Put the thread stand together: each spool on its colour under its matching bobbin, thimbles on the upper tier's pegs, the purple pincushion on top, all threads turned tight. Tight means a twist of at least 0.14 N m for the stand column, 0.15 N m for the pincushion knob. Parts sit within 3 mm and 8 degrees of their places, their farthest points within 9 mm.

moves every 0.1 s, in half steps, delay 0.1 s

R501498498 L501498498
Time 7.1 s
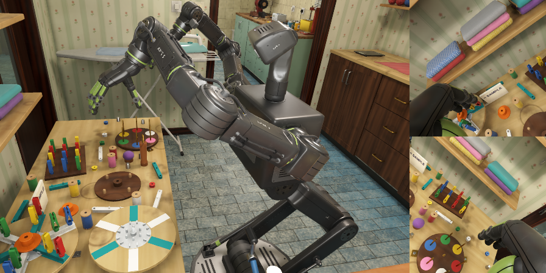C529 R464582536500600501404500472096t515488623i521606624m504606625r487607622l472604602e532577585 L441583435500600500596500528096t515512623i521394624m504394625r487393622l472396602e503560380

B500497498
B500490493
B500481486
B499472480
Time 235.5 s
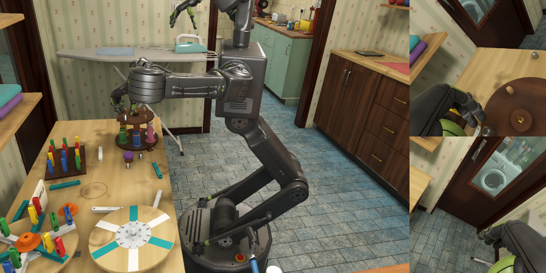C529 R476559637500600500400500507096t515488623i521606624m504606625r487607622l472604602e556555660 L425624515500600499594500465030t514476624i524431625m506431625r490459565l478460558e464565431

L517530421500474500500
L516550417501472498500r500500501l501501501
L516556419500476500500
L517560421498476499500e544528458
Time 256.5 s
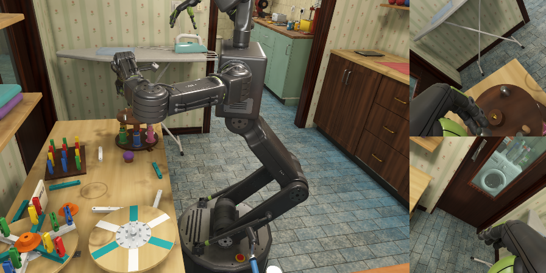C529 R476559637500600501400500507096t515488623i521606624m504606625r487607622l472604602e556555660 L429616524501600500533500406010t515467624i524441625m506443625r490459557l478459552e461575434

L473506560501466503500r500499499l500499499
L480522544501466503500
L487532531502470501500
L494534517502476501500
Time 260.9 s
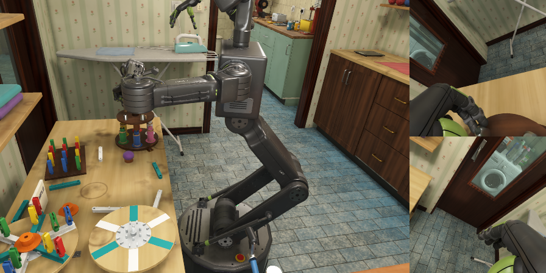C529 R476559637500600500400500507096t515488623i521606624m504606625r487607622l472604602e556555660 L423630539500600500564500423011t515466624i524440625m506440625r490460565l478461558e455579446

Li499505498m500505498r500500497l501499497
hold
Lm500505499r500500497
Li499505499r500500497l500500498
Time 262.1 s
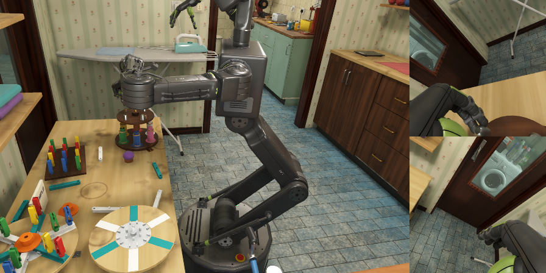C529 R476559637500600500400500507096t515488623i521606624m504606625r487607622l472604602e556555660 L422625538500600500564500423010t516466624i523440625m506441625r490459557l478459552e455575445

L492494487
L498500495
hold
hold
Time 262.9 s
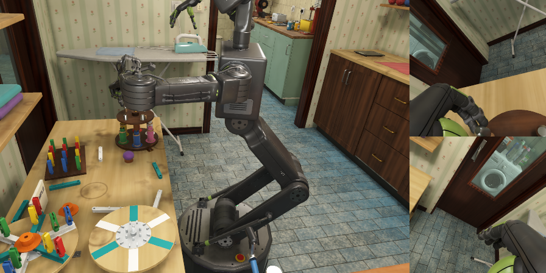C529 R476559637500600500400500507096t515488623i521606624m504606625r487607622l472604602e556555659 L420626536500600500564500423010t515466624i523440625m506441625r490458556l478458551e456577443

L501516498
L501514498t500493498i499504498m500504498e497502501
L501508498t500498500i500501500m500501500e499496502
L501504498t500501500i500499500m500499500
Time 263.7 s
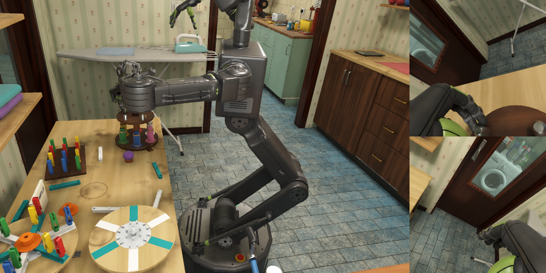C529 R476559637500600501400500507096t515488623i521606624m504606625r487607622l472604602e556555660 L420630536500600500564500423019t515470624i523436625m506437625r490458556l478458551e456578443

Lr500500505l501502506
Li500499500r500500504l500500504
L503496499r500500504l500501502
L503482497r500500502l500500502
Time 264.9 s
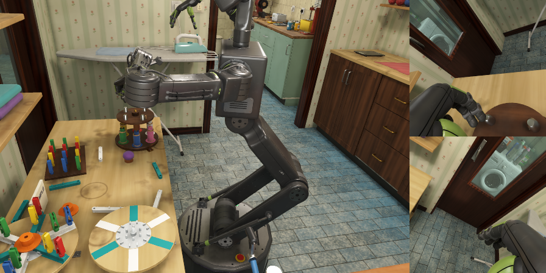C529 R476559637500600500400500507096t515488623i521606624m504606625r487607622l472604602e556555660 L429618529500600500581501442029t515475624i524431625m506431625r490459566l479461559e459571437

L536498470500466500500e505488493
L533498473498464499500e499484502
L525500477498466499500e496488511
L524504481501474498500
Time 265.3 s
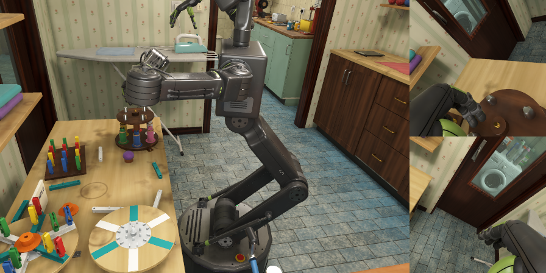C529 R476559637500600501400500507096t515488623i521606624m504606625r487607622l472604602e556555660 L436618523499600500594501466029t515475624i524431625m506431625r490460566l478461559e459568437

L523504483501482498500
L521510482
L519516483
L513512488500500500500
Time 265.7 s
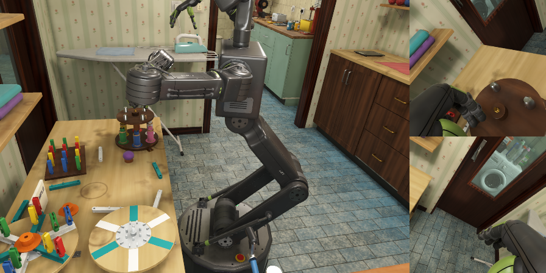C529 R476559637500600500400500507096t515488623i521606624m504606625r487607622l472604602e556555660 L441620519500600500597500476029t515475624i524431625m506431625r490460566l478461559e460570436

L504504495
hold
hold
hold
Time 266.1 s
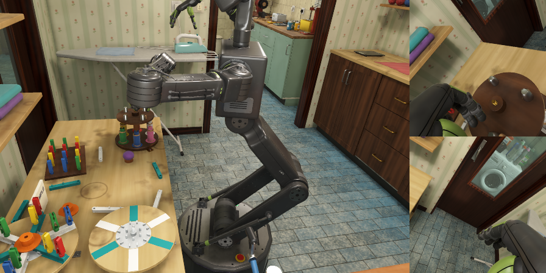C529 R476559637500600500400500507096t515488623i521606624m504606625r487607622l472604602e556555660 L441621518500600500597500476029t515475624i524431625m506431625r490460566l478461559e460570436

hold
L501512498
L500524500
L502530501
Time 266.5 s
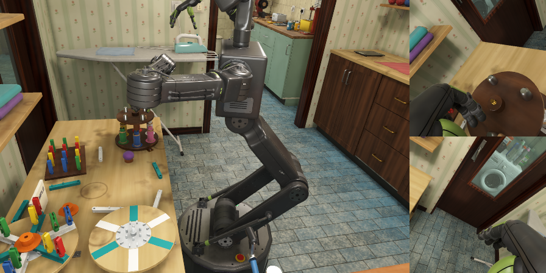C529 R476559637500600500400500507096t515488623i521606624m504606625r487607622l472604602e556555660 L441623518500600500597500476029t515475624i524431625m506431625r490460566l478461559e460571436

L500528500t500495500i500505500m500506500
L501522498t500499500i500501500m500501500
L501516496t500495499i500502499m500503499r500500499l501499499
L501508496t500497500i500505500m500505500r500501500l501500500
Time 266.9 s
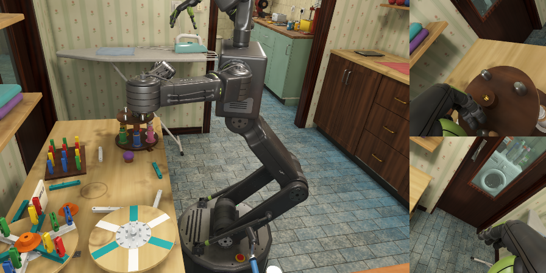C529 R476559637500600500400500507096t515488623i521606624m504606625r487607622l472604602e556555660 L441629519500600500597500476024t515472624i524433625m506434625r490460566l478461559e460575436

L501502498i500504500m500504500r500501500
Lm500504501r500500501
Lt500498500i500504500m500504500
Lt500497500
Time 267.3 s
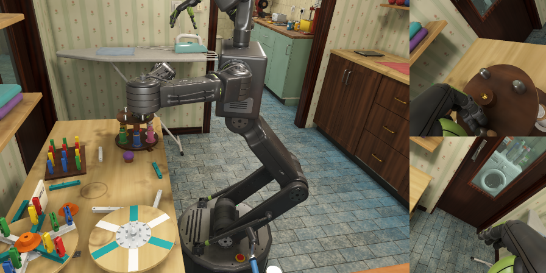C529 R476559637500600500400500507096t515488623i521606624m504606625r487607622l472604602e556555660 L441630519500600500597500476017t515470624i524437625m506438625r490460566l479461559e459575436

hold
Lt500501500i500499500
L501496498t500497499i500501500m500503499r500500498l500499499
L501488498r500500497l500500498
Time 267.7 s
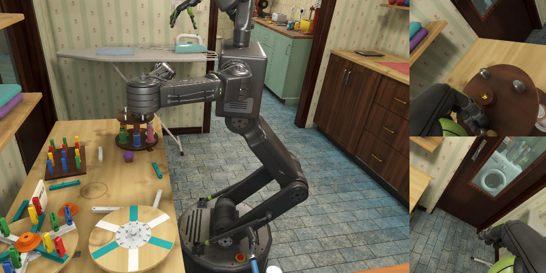C529 R476559637500600500400500507096t515488623i521606624m504606625r487607622l472604602e556555660 L441630519500600500597500476014t516469624i524440625m506440626r490460566l479461559e459575436

L501478498t500495499l500500497
L504474499i500502499r500500497l500500497e500478506
L508474503m500503499r500500497
L512484508t500496499l501499498
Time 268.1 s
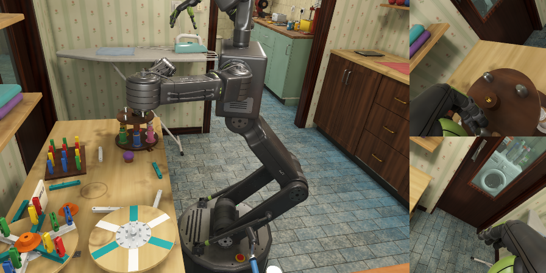C529 R476559637500600500400500507096t515488623i521606624m504606625r487607622l472604602e556555660 L442625519500600500597500476012t516468624i524441625m507441625r490460563l479461556e459573436

L515492512t500494499i499502500m499504499r500499498l501499498
L512498508t500493498m499505498r500499497
Li499503499l500499498
Lt500493498i500504499r500499497
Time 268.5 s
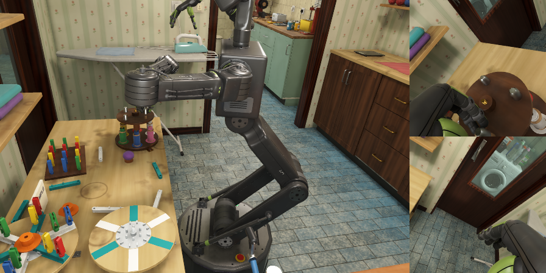C529 R476559637500600500400500507096t515488623i521606624m504606625r487607622l472604602e556555660 L444624521500600500597500476011t516467624i523441625m506441625r490459559l479460554e458571439

Ll500499498
hold
L498502499503500503500
L498508499505500504500i499502499r499499499
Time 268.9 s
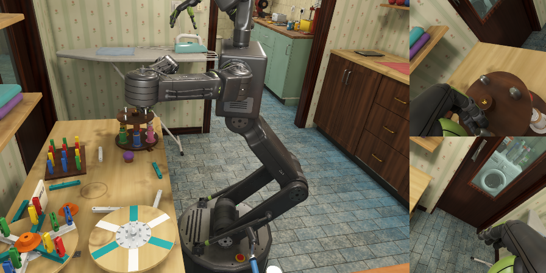C529 R476559637500600501400500507096t515488623i521606624m504606625r487607622l472604602e556555660 L444624521500600500597500476010t516467624i524442625m506441625r490459558l479459552e458571439

L499514497
L499516497502500501500
L501516498
L501516498t499495499m500504499
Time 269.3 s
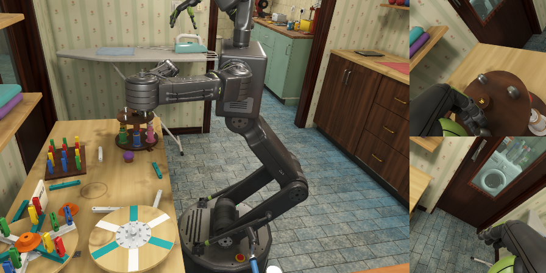C529 R476559637500600501400500507096t515488623i521606624m504606625r487607622l472604602e556555660 L444628521498600503597502476011t516467624i524442625m506441625r490458557l478459552e458574438

L501510498t500498500i500501500m500501500
L500504500t500501500i500499500m500499500
Lt500503500i500496500m500497500
Lt500505500i500494500m500495500
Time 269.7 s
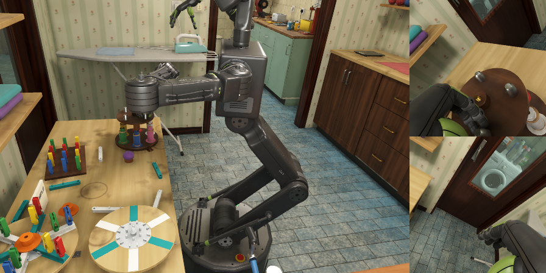C529 R476559637500600500400500507096t515488623i521606624m504606625r487607622l472604602e556555660 L444630522498600503597502476014t515469624i524441625m506440626r490458557l478459552e458576438

Lt500508500i500490500m500490499r500500503l500500502
Lt500505500i500493500m500492499r500501504l500500503
Lm500495500l500501503
Lr501502504l501503504
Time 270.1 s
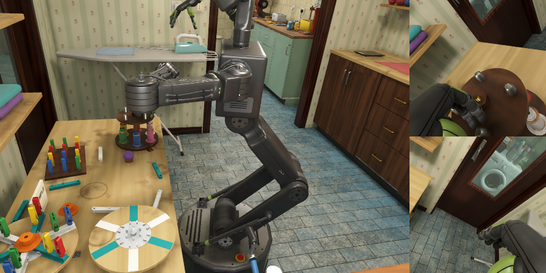C529 R476559637500600500400500507096t515488623i521606624m504606625r487607622l472604602e556555660 L444629522498600503597502476029t515475624i524432625m506431625r490458560l478459554e458576438

L501496496r500502504l501503504
L499486496l501501503
L499474491t500506500i500493500m500494499r500500502l500500502
L492468474500496500500t500513500i500486500m500487499r500500502
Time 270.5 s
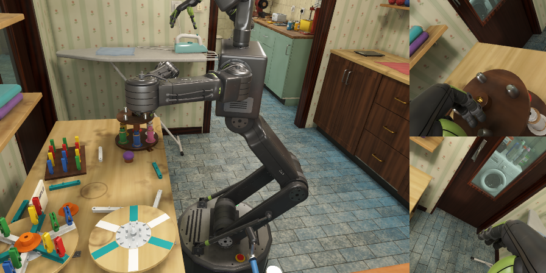C529 R476559637500600500400500507096t515488623i521606624m504606625r487607622l472604602e556555660 L443627521498600503597502476031t515476624i524430625m506430625r490460564l479461558e459574437

L485472457500492500500m500488500r500499502l500500501
L484490448500482500500e525488466
L482508447498472499500
L477524437499468497500
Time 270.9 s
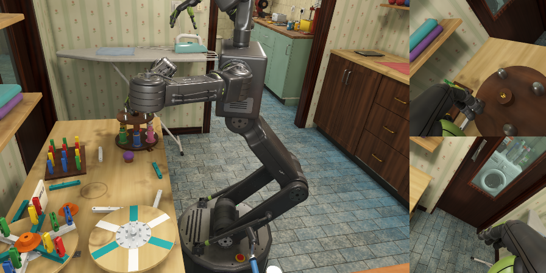C529 R476559637500600501400500507096t515488623i521606624m504606625r487607622l472604602e556555660 L440624511498600502599502489055t515488624i524418625m506418625r490460566l478461559e464572430

L474534429499468497500
L476538430498468499500
L479540438498468499500
L482542449498470499500
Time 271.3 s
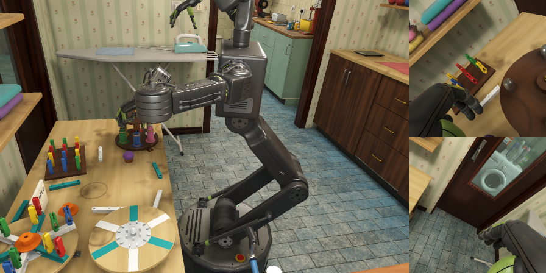C529 R476559637500600500400500507096t515488623i521606624m504606625r487607622l472604602e556555660 L435632498499600501599501511056t515488624i524418625m506418625r490460566l478461559e468576425

L485546457498470499500
L488550466498472499500e499520504
L491550476500476500500e495518507
L496540488500482500500
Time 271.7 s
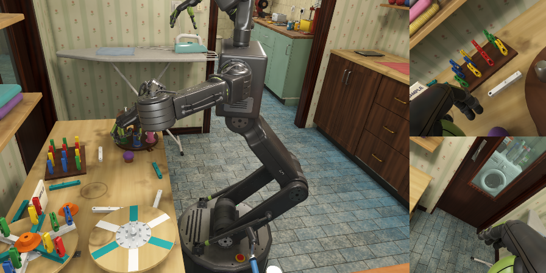C529 R476559637500600500400500507096t515488623i521606624m504606625r487607622l472604602e556555660 L432644489500600500594500535056t515488624i524418625m506418625r490460566l478461559e470582423

L500526494500486500500
L501510498
hold
hold
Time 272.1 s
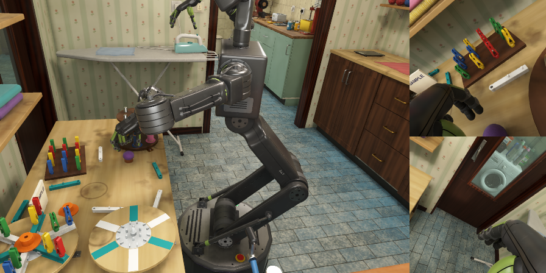C529 R476559637500600501400500507096t515488623i521606624m504606625r487607622l472604602e556555660 L432647488500600500591500540056t515488624i524418625m506418625r490460566l478461559e469584424

hold
hold
hold
L498498499
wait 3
L503514499
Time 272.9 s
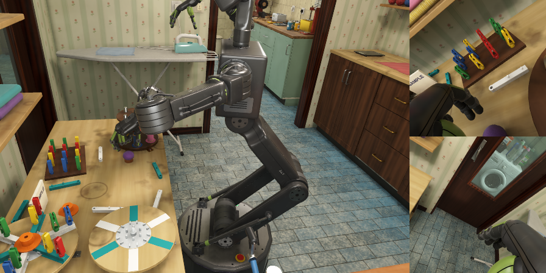C529 R476559637500600501400500507096t515488623i521606624m504606625r487607622l472604602e556555660 L431647488500600500591500540056t515488624i524418625m506418625r490460566l478461559e468584425

L501530498
L501536498
L501536498t500493500i500506500m500506500
L501528498t500497500i500501500m500501500
